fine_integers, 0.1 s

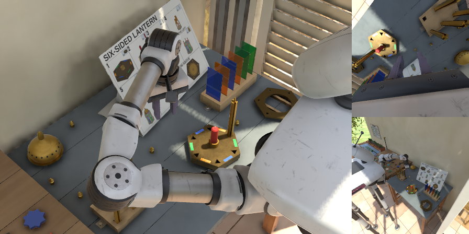R 608 -72 251, 0 0 -100, 48 88 0, 36. Base. Camera 74 600 1123, 41 -56 -72, -80 -60 1
60812,-7151,25059,7710,30430,-64,3587,0,0,0

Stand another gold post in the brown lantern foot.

63011,-2101,24059,6644,30679,-63,3587,-3,3,1
